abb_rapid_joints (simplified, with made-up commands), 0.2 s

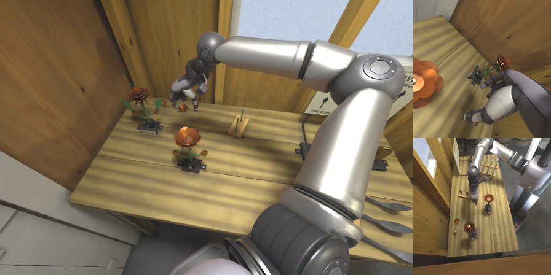R joints 142 57 42 101 -58 -54 -12, 502 -191 1066, -9 -5 -99, 74 66 -11, 35, tips 12 6 105, 13 72 105, 5 36 62, -8 34 55. Torso joints 780. Base. Head -31 53. Camera 115 -40 1445, 52 -31 -80, -51 -86 0
MoveAbsJ [141.8,56.8,41.6,101.2,-57.7,-53.6,-12.5], v10, fine, tool0;
g_MoveTo 35.1;
Set_thumb [12.3,6.3,104.8];
Set_index [12.6,71.6,105.5];
Set_middle [5.1,36.4,62.0];
Set_ring [-8.3,33.8,55.3];
Set_torso [779.6];
Set_base [0.0,0.0,0.0];
Set_head [-30.6,52.7];

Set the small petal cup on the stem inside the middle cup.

MoveAbsJ [132.5,50.4,41.7,87.6,-57.6,-46.6,-10.7], v300, fine, tool0;
g_MoveTo 37.1;
Set_thumb [12.3,5.2,104.7];
Set_index [12.6,73.2,105.5];
Set_middle [5.2,36.5,61.7];
Set_ring [-8.3,33.9,54.7];
Set_base [0.2,-0.2,0.0];
